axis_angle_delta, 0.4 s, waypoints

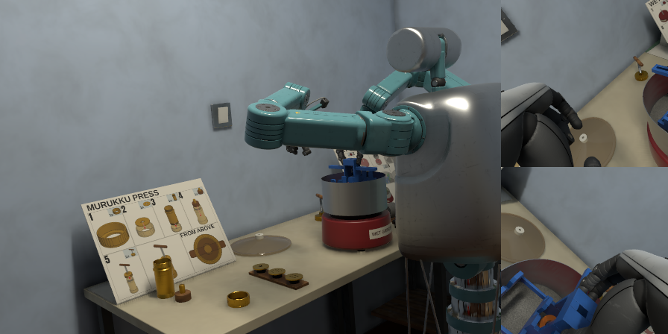R 425 -51 279, 0 0 -100, 100 0 0, 39, tips 15 19 124, 24 73 125, 6 73 125. L 449 161 326, -7 -25 -97, -97 25 0, 25, tips 16 -19 106, 16 -75 108, 6 -43 74. Base. Camera -634 1283 528, 76 -64 -14, -65 -75 -10

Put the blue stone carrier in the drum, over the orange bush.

right position: 0.0 0.0 -1.1; gripper: 2.4; thumb: 0.2 2.0 -0.4; index: -0.1 -1.0 -0.2; middle: 0.0 -1.0 -0.3
left position: 0.0 0.0 0.0; gripper: 2.5; thumb: 0.0 0.0 0.0; index: 0.0 0.0 0.0; middle: 0.0 0.0 0.0
base: 0.0 0.0 0.0
